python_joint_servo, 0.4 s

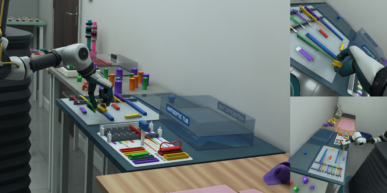R joints -26 19 124 3 -63 26, 310 -307 61, -1 2 -100, 98 -21 -2, 15, tips 15 32 124, 23 63 125, 7 63 124, -10 40 60, -21 40 55. Torso joints 448. Base. Camera -755 -1693 542, 66 71 -24, 74 -67 6
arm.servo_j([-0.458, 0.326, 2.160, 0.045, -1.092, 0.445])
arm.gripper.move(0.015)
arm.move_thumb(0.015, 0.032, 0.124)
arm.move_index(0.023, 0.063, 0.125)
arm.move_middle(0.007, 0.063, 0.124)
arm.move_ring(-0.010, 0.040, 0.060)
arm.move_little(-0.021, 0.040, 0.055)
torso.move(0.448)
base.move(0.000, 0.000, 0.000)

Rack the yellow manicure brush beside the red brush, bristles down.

arm.servo_j([-0.487, 0.819, 2.069, 0.186, -1.070, 1.057])
arm.gripper.move(0.001)
arm.move_thumb(0.016, 0.044, 0.120)
arm.move_index(0.022, 0.055, 0.123)
arm.move_middle(0.006, 0.057, 0.122)
arm.move_ring(-0.010, 0.041, 0.058)
arm.move_little(-0.021, 0.041, 0.052)
